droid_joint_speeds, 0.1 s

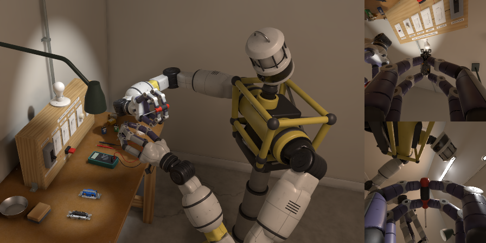R joints 75 51 -82 93 13 87 80, 545 -190 1238, -56 74 38, 16 -35 92, 18, tips 30 -23 209, 29 21 209, -29 18 209, -29 -19 209. L joints 35 20 -28 121 -132 38 72, 754 -14 1229, 59 -79 15, 73 61 32, 11, tips 30 17 232, 29 -19 234, -29 -19 235, -29 21 234. Torso joints 614. Camera 936 1361 2171, -26 -81 -53, -96 26 8

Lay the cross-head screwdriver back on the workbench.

[0.34, -0.21, -0.10, -0.40, -0.72, 0.14, 0.07, 0.98, 0.000, 0.000, 0.000, 0.000, 0.000, 0.000, 0.000, 0.000, 0.000, 0.000, 0.000, 0.000, 0.67, 0.52, -0.41, -0.28, 0.44, 0.50, -0.80, 1.00, 0.000, 0.000, 0.000, 0.000, 0.000, 0.000, 0.000, 0.000, 0.000, 0.000, 0.000, 0.000, 0.001]
